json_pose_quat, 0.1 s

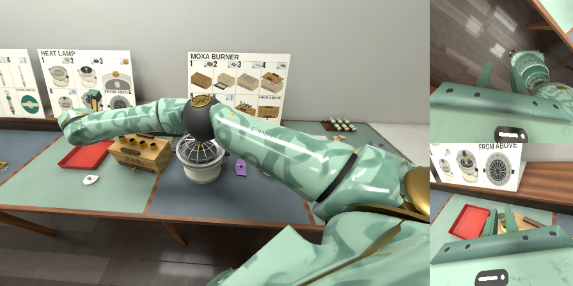R 728 53 183, 84 -12 -53, -14 -99 0, 16. L 385 365 259, 0 2 -100, -20 -98 -2, 38. Base. Head -32 45. Camera 165 -42 506, 61 -37 -70, -52 -85 0
{"right": {"position": [0.728, 0.053, 0.183], "rotation": [0.035, 0.872, -0.064, 0.484], "gripper": 0.016}, "left": {"position": [0.385, 0.365, 0.259], "rotation": [0.008, -0.995, 0.102, 0.001], "gripper": 0.038}, "base": [0.000, 0.000, 0.000], "head": [-0.551, 0.780]}

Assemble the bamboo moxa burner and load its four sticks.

{"right": {"position": [0.728, 0.054, 0.167], "rotation": [0.035, 0.872, -0.063, 0.484], "gripper": 0.000}, "head": [-0.549, 0.780]}
